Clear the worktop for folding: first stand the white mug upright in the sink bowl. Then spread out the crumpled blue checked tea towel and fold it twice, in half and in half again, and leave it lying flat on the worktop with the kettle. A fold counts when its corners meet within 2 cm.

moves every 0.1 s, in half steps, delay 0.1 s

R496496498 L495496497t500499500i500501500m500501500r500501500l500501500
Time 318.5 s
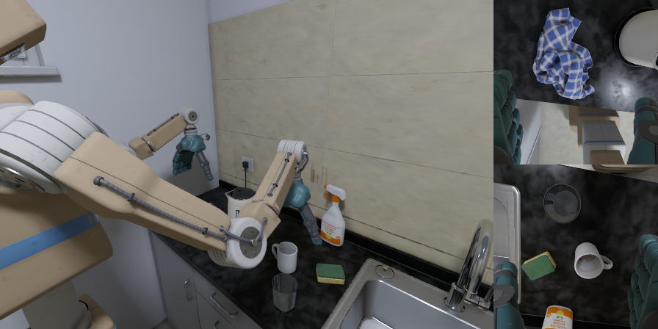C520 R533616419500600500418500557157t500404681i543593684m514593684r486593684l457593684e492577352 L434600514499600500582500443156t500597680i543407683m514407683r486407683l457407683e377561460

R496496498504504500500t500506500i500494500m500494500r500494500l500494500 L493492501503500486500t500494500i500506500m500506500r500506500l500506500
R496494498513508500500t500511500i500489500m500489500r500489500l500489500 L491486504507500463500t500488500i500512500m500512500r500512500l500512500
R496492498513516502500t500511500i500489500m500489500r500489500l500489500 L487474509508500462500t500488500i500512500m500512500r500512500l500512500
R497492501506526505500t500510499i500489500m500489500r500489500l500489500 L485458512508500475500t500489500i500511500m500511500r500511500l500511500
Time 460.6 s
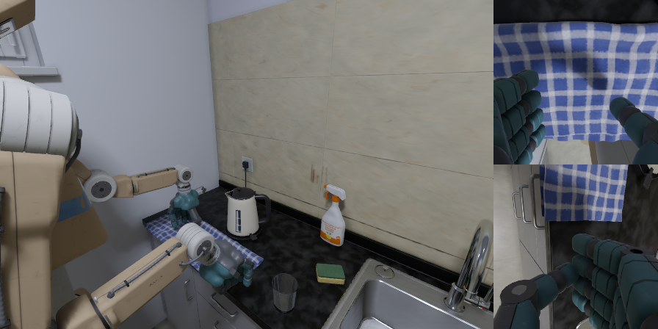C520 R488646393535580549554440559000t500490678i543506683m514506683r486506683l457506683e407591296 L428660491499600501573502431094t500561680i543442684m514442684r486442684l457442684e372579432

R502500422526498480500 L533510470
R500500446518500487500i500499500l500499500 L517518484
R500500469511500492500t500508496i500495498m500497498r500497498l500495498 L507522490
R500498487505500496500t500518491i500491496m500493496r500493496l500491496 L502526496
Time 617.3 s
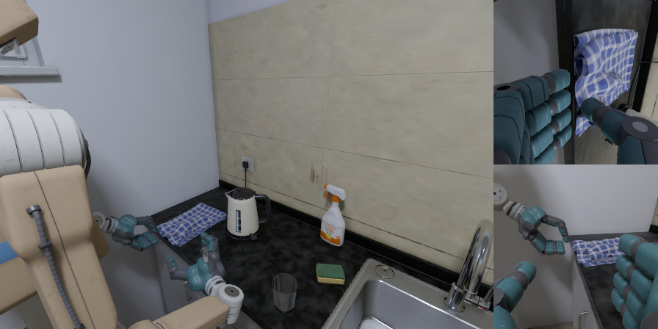C520 R445644424440503580580500560110t500431681i543566684m514566684r486566684l457566684e437605314 L381662480552565555545424547013t500521680i543482684m514482684r486482684l457482684e308600373

L463460472492502507500
L471468478495502506500
L480478486495500504500
L490488493
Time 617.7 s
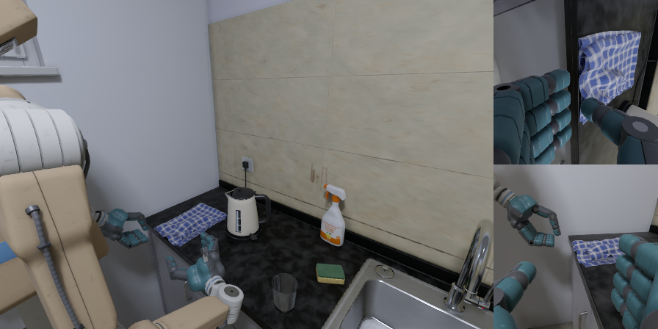C520 R445644424440503580580500560110t500431681i543566684m514566684r486566684l457566684e437605314 L375656475549570551549429551013t500521680i543482684m514482684r486482684l457482684e302598370

L496494498
hold
hold
L504494502500504504500t500503500i500497500m500497500r500497500l500497500
L508492506501510507500t500509500i500491500m500491500r500491500l500491500
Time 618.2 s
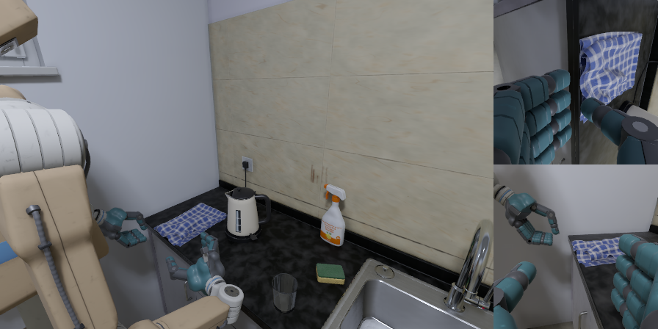C520 R445644424440503580580500560110t500431681i543566684m514566684r486566684l457566684e437605314 L374656475549571551549429551013t500521680i543482684m514482684r486482684l457482684e302598371

L516490513499516511500t500514500i500486500m500486500r500486500l500486500
L521490515496522516500t500518500i500483500m500483500r500483500l500483500
L526486520497524519500t500520500i500482500m500482500r500482500l500482500
L528488521497524519500t500521500i500481500m500481500r500481500l500481500
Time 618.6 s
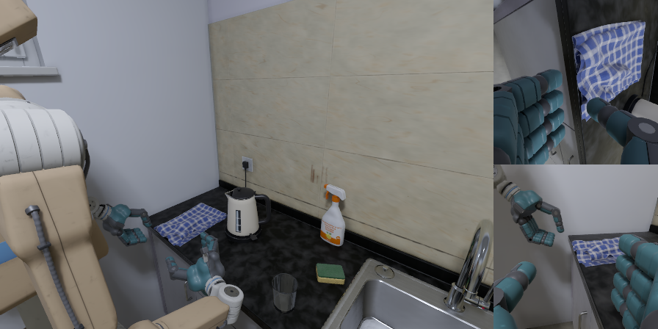C520 R445644424440503580580500560110t500431681i543566684m514566684r486566684l457566684e437605314 L378654478548576543562435544041t500534680i543467684m514467684r486467684l457467684e304601381

L527488518497524519500t500521500i500481500m500481500r500481500l500481500
L527486518496524516500t500522500i500481500m500481500r500481500l500481500
L527486518496524516500t500522500i500481500m500481500r500481500l500481500
L526486520497524519500t500522500i500481500m500481500r500481500l500481500
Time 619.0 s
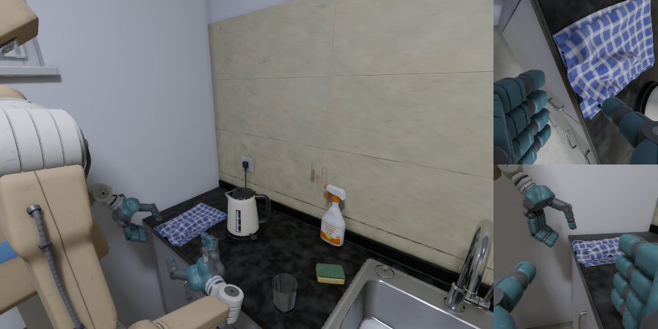C520 R445644424440503580580500560110t500431681i543566684m514566684r486566684l457566684e437605314 L384652483545583533578446532085t500556681i543444684m514444684r486444684l457444684e309603395

L528486521497524519500t500518500i500485500m500485500r500485500l500485500
L528488519497524519500
L528490519497524519500
L528490519498524517500
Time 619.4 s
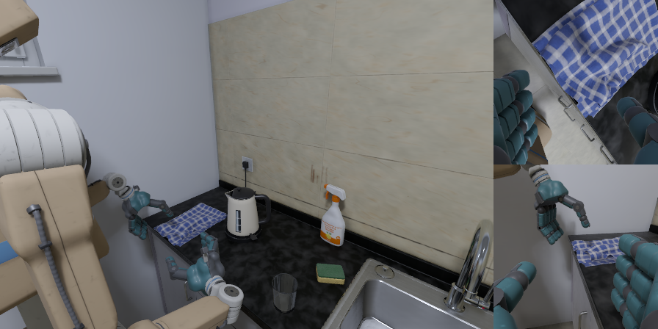C520 R445644424440504580580500560110t500431681i543566684m514566684r486566684l457566684e437605314 L390650487537590523589459517120t500574681i543428684m514428684r486428684l457428684e319603408

L528492519498524517500
L528496519497524519500
L530502520497524519500
L530506520498524517500
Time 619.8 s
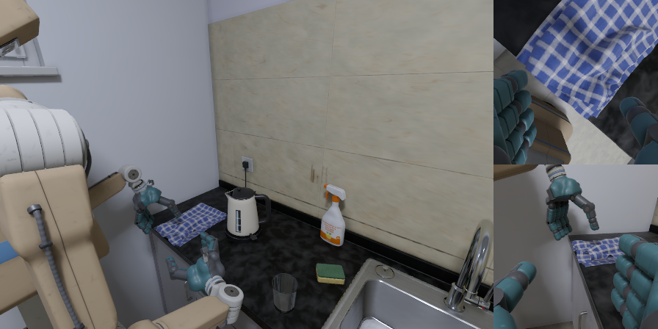C520 R445644424440504580580500560110t500431681i543566684m514566684r486566684l457566684e437605314 L397650492528595515596472501123t500576681i543427684m514427684r486427684l457427684e330602419

L528510519498524517500
L529512517496522516500
L529516517497520514500
L527518518499520515500
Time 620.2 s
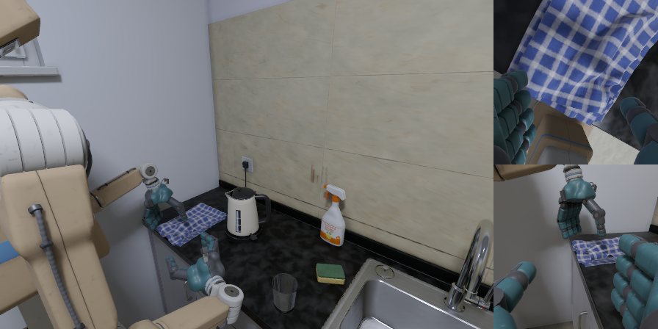C520 R445644424440504580580500560110t500431681i543566684m514566684r486566684l457566684e437605314 L403653497518598508597484484123t500576681i543427684m514427684r486427684l457427684e342598428

L525518517499518515500
L525518517500518513500
L525520517500518513500
L527520518498518513500
